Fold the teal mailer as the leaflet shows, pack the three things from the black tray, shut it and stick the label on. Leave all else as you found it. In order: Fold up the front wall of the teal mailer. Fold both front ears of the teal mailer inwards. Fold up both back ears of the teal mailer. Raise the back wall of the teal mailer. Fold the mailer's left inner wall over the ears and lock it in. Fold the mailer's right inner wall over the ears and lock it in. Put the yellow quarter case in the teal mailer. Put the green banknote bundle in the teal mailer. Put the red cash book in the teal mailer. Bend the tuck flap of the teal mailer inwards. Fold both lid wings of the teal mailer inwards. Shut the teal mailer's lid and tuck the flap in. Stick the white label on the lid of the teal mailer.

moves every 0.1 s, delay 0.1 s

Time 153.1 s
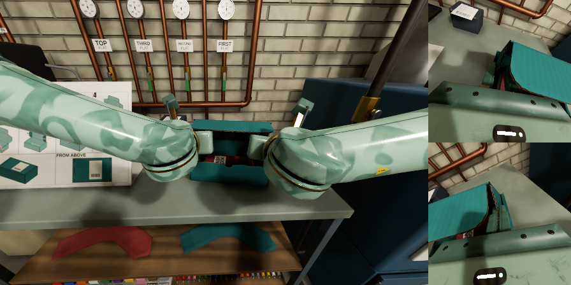C528 R539547334516540590598507479002e597503268 L489546341507541591600493496020e419498282 E505528

L499494488
L498486471
L484482471495503500500
L463483486487509500500
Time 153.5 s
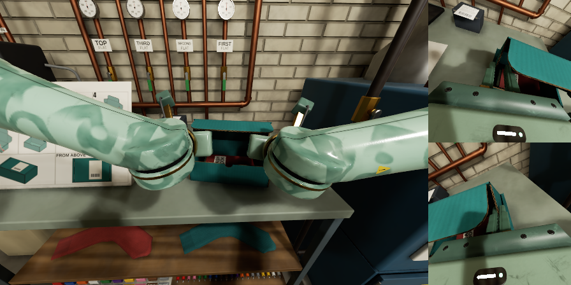C528 R539547334516540590598507479002e597503268 L486541333509543590600493494020e413495278 E505528

L456481510481510498500e434530480
L465477532478506496480e461533496
L485482545478504495500e495521512
L503491548481503495500
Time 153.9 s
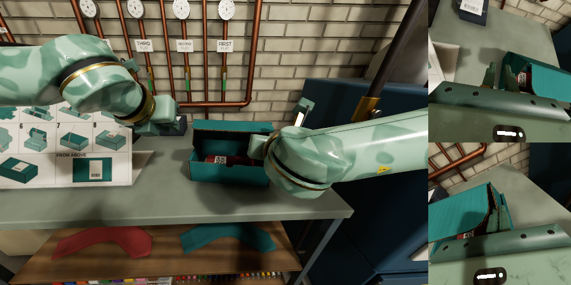C528 R539547334516541590597507479002e597503268 L473533344520568571598485487000e397506275 E505528

L521500547484503496500
L536506545486503497500
L544509536489503497500
L547511526491504498500
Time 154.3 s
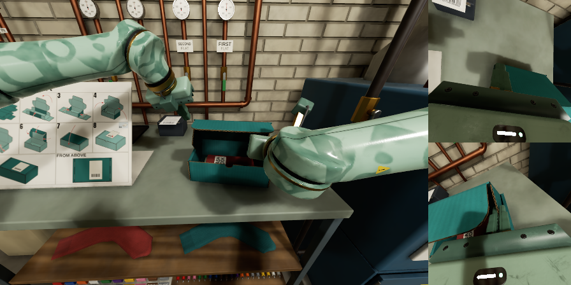C528 R539547334516541590597507479002e597503268 L486535363527580553596476487000e417508288 E505528

L548514519494506500500
L551517514497507502500
L554519508499507503500
R500500500500500501518 L558521502499507503500
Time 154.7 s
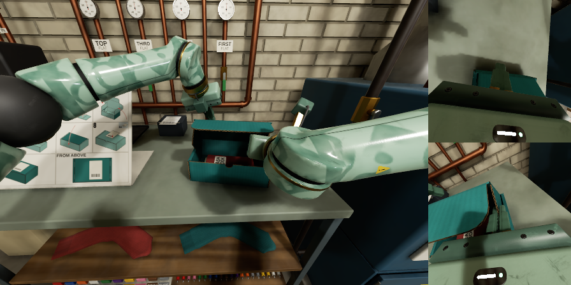C528 R539547334516541590597507479002e597503268 L507542369531585544595476479000e442513294 E505528

L544525497499505502500
L520530495
R497494488 L504525495
R494486470 L500513497
